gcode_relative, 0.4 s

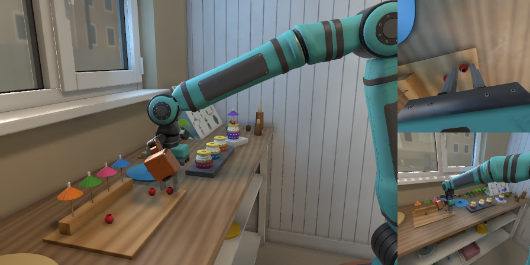R 627 327 35, -1 0 -100, -95 -33 1, 30. Camera 87 903 373, 58 -78 -23, -80 -60 -2

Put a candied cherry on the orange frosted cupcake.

G91 G1 X-0.3 Y0.0 Z-3.3 A0.1 B-0.1 C-0.1 S29.0
